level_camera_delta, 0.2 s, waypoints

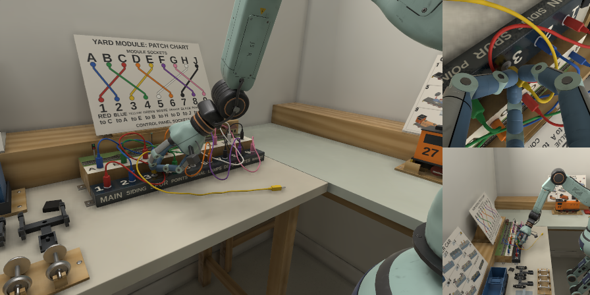R -154 266 610, -70 71 5, -70 -70 15, 5, tips 0 -7 142, 11 4 145, -12 4 145. Base. Camera 326, 1 33 94, 100 -4 0

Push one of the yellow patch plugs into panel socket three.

R500501500500500499495t500498501i494499497m506499497 B500500500
